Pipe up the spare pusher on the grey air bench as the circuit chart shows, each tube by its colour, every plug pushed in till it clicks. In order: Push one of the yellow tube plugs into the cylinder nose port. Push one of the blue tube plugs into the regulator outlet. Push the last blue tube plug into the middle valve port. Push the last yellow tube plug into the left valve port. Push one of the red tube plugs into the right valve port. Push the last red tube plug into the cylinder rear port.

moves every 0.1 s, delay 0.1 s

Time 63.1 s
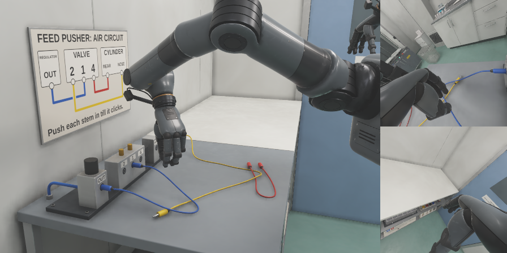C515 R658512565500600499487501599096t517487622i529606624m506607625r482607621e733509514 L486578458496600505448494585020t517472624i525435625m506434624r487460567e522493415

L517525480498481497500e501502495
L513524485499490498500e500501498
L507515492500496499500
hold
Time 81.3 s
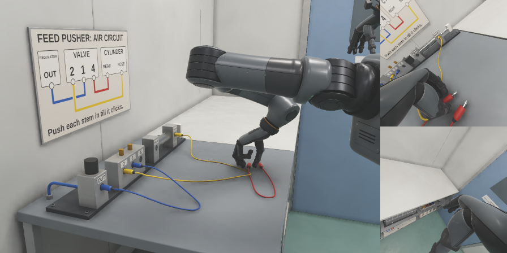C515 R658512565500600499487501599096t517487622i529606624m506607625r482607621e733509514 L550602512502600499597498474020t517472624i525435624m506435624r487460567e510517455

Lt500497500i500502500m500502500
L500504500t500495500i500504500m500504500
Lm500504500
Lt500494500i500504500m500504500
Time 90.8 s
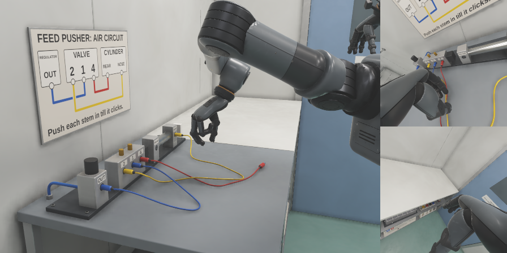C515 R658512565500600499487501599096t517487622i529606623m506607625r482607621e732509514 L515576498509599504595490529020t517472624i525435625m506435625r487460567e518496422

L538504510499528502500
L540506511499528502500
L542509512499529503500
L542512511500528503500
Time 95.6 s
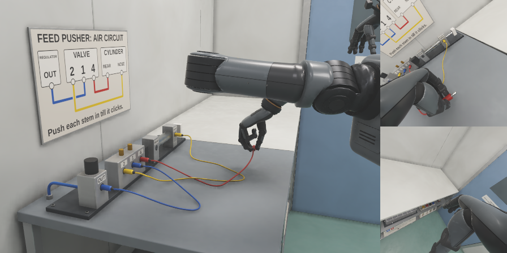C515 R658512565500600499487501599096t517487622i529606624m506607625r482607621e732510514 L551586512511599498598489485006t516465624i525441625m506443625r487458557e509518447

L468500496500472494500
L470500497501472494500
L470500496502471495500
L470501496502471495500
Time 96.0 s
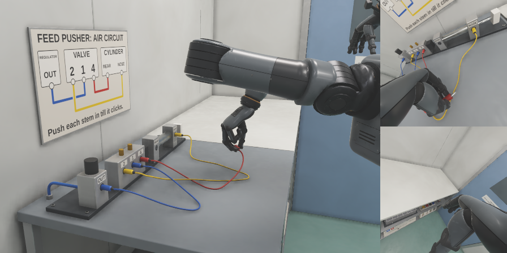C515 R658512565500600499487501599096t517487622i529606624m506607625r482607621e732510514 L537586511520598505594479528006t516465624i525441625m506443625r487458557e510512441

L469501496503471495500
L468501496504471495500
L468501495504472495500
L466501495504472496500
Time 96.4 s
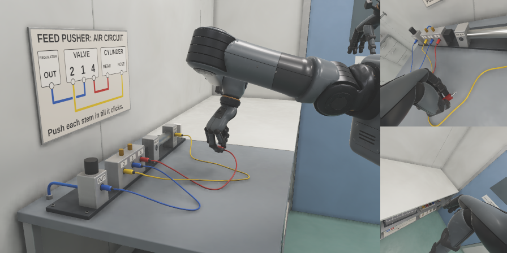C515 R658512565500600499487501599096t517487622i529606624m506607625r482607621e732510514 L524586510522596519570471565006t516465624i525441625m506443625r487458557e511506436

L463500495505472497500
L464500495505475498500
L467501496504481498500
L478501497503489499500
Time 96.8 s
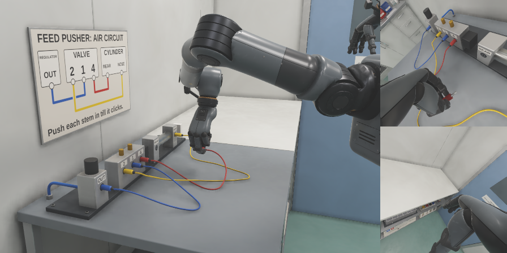C515 R658512565500600499487501599096t517487622i529606623m506607625r482607621e732510514 L508587508516593534537463585006t516465624i525441625m506443625r487458557e514501433

L491500499501495500500
hold
hold
hold
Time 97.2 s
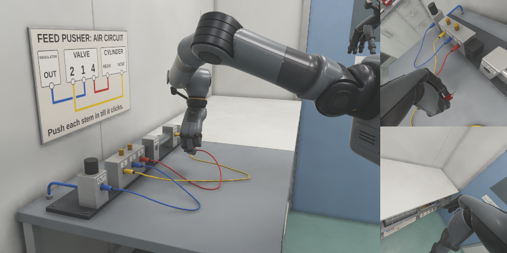C515 R658512565500600499487501599096t517487622i529606623m506607625r482607621e732510514 L502587508513592537527460588006t516465624i525441625m506443625r487458557e514500432

L500500499
L497500500
L486502504
L475504508
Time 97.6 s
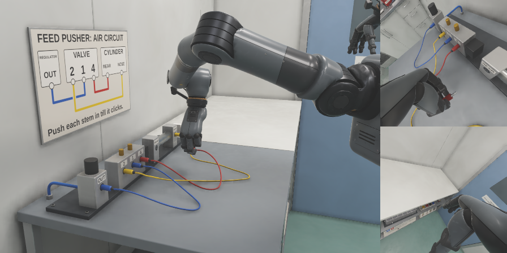C515 R658512565500600499487501599096t517487622i529606624m506607625r482607621e732510514 L502587508513592537527460588006t516465624i525441625m506443625r487458557e514500432

L469505510
L468504510
L472502509
L477500507
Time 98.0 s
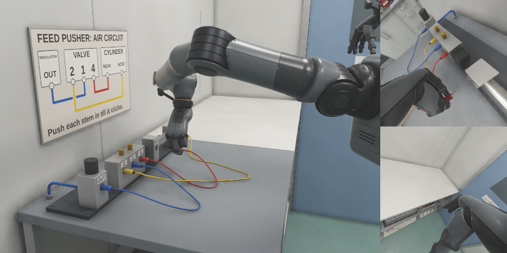C515 R658512565500600499487501599096t517487622i529606624m506607625r482607621e732510514 L489589512514592537527460588006t516465624i525441625m506443625r487458557e511508436

L483500505
L487500504t503480493i499511496m500510496r500499500
L490500504t503483494i499510496m500509496
L492500503
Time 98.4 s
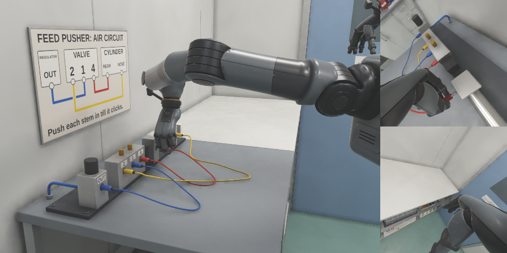C515 R658512565500600499487501599096t517487622i529606623m506607625r482607621e732510514 L481589515513592537527460588006t516465624i525441625m506443625r487458557e510513439

L492499503i499510497
L492499503
L491499504t503482494
L490499505t503480493i499512496m500511495
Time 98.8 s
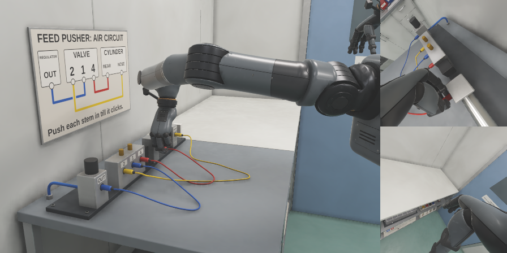C515 R658512565500600499487501599096t517487622i529606624m506607625r482607621e732510514 L478589516513592537527460588006t517465624i525441625m506443625r486457557e509516441

L489499506t504478491i499513494m500512494
L488499507t504477491i499514494
L490498507501499502500t504476491i499513495
L493498506502498504500
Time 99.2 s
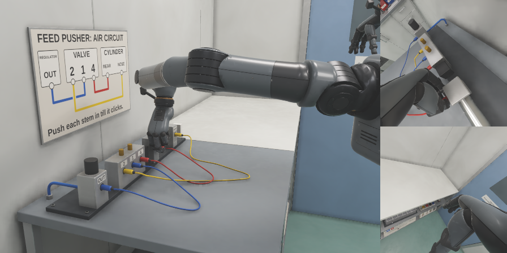C515 R659512564500600500487500599096t517487622i529606624m506607625r482607621e732510514 L476588517514592537527461588006t516464623i525441625m506442625r486457557e509518443

L493498505503497507500
L494499503503497508500
L496499501
R497501502 L499500500
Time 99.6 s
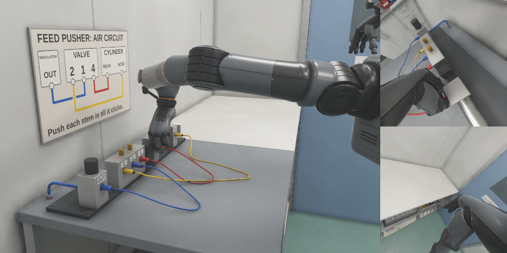C515 R659512564500600499487501599096t517487622i529606624m506607625r482607621e732510514 L476588517507592538527461588006t515463623i525440625m506441625r486457557e509517441

L501500499501501499500
L503500499500501498500
L504500499
L504500499500501499500t502484494i499510497m500509496
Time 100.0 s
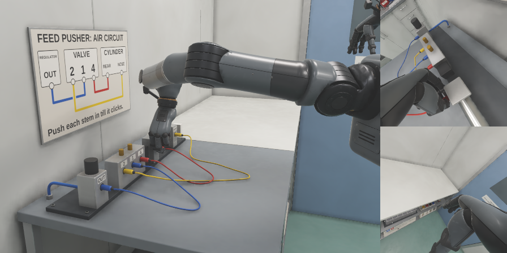C515 R658512565500600499487501599096t517487622i529606624m506607625r482607621e732510514 L476589517507592539527460588005t516463624i525441625m506442625r486457557e509515440

Lt502482493i499511496m500510495
Lt502479492i499512496m500511495
Lt501484494i499509497m500508496
Lt500495498i500502499m500502499
Lt500501500i500499500m500499500
Lt500501500i500498500m500498500
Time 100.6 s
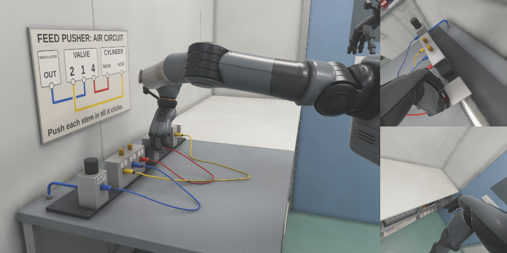C515 R658512565500600499487501599096t517487622i529606624m506607625r482607621e732510514 L476589517508592539527460588006t517464624i525441625m506442625r486457557e509515440

Lt500502500i500498500m500498500
Lt500502500i500498500m500497500
Lt500506500i501494500m500494500r500501502
Li500495500r500501505
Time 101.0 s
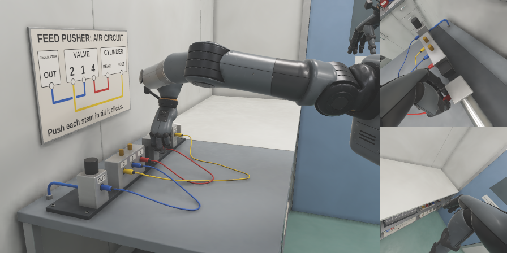C515 R658512565500600499487501599096t517487622i529606624m506607625r482607621e732510514 L477589516508592539527460588011t517466624i525438625m506440625r486457557e509514440

L500500500i500497500r500501505
Lr500501505
L501497499r500501505
L503488495i500501499r500501505
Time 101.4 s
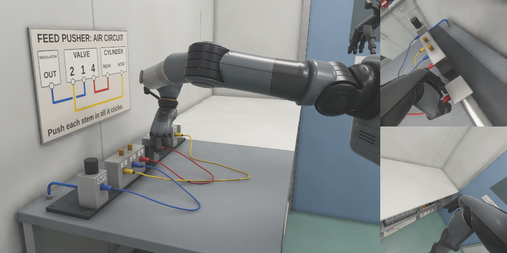C515 R658512565500600499487501599096t517487622i529606623m506607625r482607621e732510514 L477589516508592539527460588021t517471624i525434625m506434625r487459562e509515440

L507478490
L515470488
L522465489m500500499
L527463491
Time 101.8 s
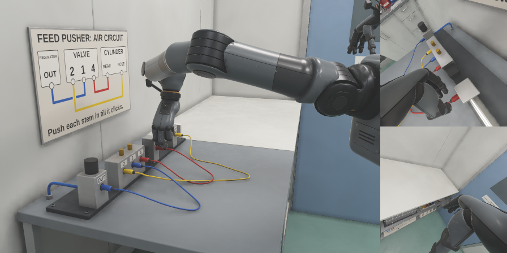C515 R658512565500600499487501599096t517487622i529606624m506607625r482607621e732510514 L481580513508592539527460588020t517472624i525435624m506434625r487460567e511506436

L530463493
L531463495
L531464495
L528469495
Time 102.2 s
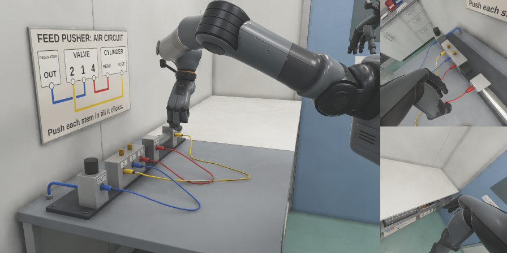C515 R658512565500600499487501599096t517487622i529606624m506607625r482607621e732510514 L493564509507592539527460588020t517472624i525435624m506434624r487460567e517494430

L522475497500500499500e506492492
L512486498
hold
hold
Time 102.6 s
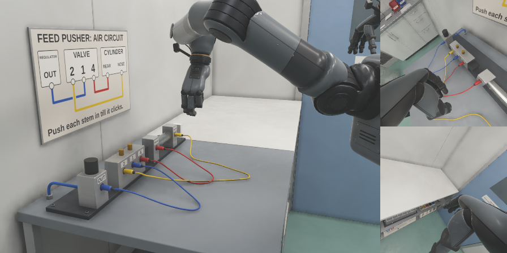C515 R658512565500600499487501599096t517487622i529606624m506607625r482607621e732509514 L503554508508592539527460588020t517472624i525435624m506434624r487460567e520489426

hold
hold
hold
hold
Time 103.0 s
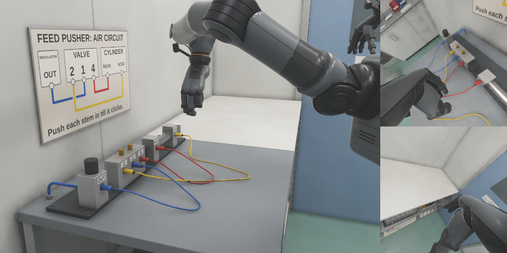C515 R658512565500600499487501599096t517487622i529606624m506607625r482607621e732510514 L502554508508592539527461588020t517472624i525435624m506434624r487460567e520489426

hold
hold
hold
hold
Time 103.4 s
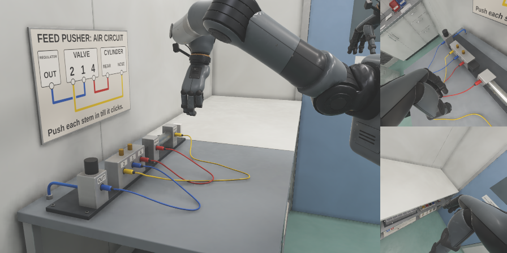C515 R658512565500600499487501599096t517487622i529606624m506607625r482607621e732510514 L502554508508592539527460588020t517472624i525435624m506434624r487460567e520489426

hold
hold
hold
hold
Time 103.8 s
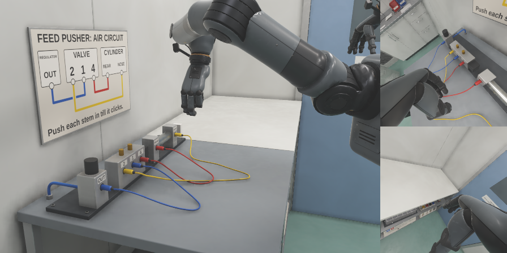C515 R658512565500600499487501599096t517487622i529606624m506607625r482607621e732510514 L502554508508592539527460588020t517472624i525435624m506434624r487460567e520489426

done
